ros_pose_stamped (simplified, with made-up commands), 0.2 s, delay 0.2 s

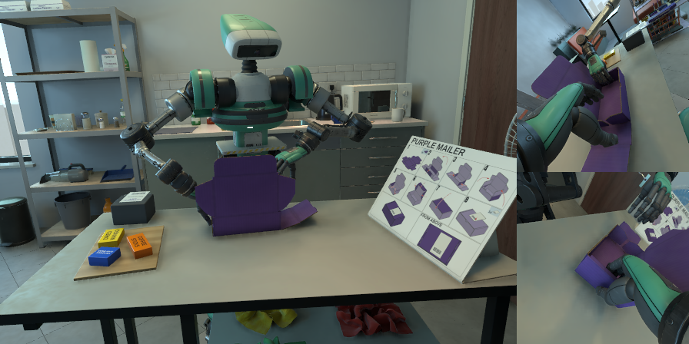R 401 -242 27, -2 6 -100, -8 99 7, 3, tips 16 40 123, 21 60 124, 4 57 125, -13 55 121, -27 56 108. L 371 5 121, 3 -24 -97, -20 95 -24, 82, tips 15 1 124, 21 -96 125, 4 -96 125, -13 -96 121, -27 -96 107. Base. Camera 1439 -339 456, -94 24 -25, 26 97 -5
right_pose: {position: {x: 0.4015, y: -0.2417, z: 0.0269}, orientation: {x: 0.041, y: -0.999, z: -0.032, w: 0.006}}
right_gripper: {position: 0.0030}
right_thumb: {thumb_x: 0.0155, thumb_y: 0.0404, thumb_z: 0.1233}
right_index: {index_x: 0.0211, index_y: 0.0597, index_z: 0.1243}
right_middle: {middle_x: 0.0036, middle_y: 0.0570, middle_z: 0.1251}
right_ring: {ring_x: -0.0127, ring_y: 0.0547, ring_z: 0.1212}
right_little: {little_x: -0.0270, little_y: 0.0561, little_z: 0.1084}
left_pose: {position: {x: 0.3714, y: 0.0045, z: 0.1211}, orientation: {x: -0.102, y: 0.987, z: -0.123, w: 0.004}}
left_gripper: {position: 0.0819}
left_thumb: {thumb_x: 0.0153, thumb_y: 0.0008, thumb_z: 0.1243}
left_index: {index_x: 0.0208, index_y: -0.0960, index_z: 0.1252}
left_middle: {middle_x: 0.0038, middle_y: -0.0961, middle_z: 0.1251}
left_ring: {ring_x: -0.0127, ring_y: -0.0957, ring_z: 0.1211}
left_little: {little_x: -0.0275, little_y: -0.0956, little_z: 0.1067}
base: {forward: 0.0000, left: 0.0000, turn_left: 0.000}

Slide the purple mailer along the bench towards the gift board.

right_pose: {position: {x: 0.4014, y: -0.2416, z: 0.0264}, orientation: {x: 0.040, y: -0.999, z: -0.032, w: 0.006}}
right_gripper: {position: 0.0000}
right_thumb: {thumb_x: 0.0115, thumb_y: 0.0644, thumb_z: 0.1113}
right_index: {index_x: 0.0201, index_y: 0.0447, index_z: 0.1173}
right_middle: {middle_x: 0.0046, middle_y: 0.0490, middle_z: 0.1211}
right_ring: {ring_x: -0.0120, ring_y: 0.0503, ring_z: 0.1194}
right_little: {little_x: -0.0272, little_y: 0.0564, little_z: 0.1086}
left_pose: {position: {x: 0.3728, y: 0.0066, z: 0.1210}, orientation: {x: -0.102, y: 0.987, z: -0.128, w: 0.007}}
left_gripper: {position: 0.0790}
left_thumb: {thumb_x: 0.0146, thumb_y: -0.0004, thumb_z: 0.1243}
left_index: {index_x: 0.0207, index_y: -0.0940, index_z: 0.1253}
left_middle: {middle_x: 0.0038, middle_y: -0.0944, middle_z: 0.1251}
left_ring: {ring_x: -0.0127, ring_y: -0.0916, ring_z: 0.1212}
left_little: {little_x: -0.0275, little_y: -0.0936, little_z: 0.1077}
base: {forward: 0.0002, left: -0.0001, turn_left: 0.000}
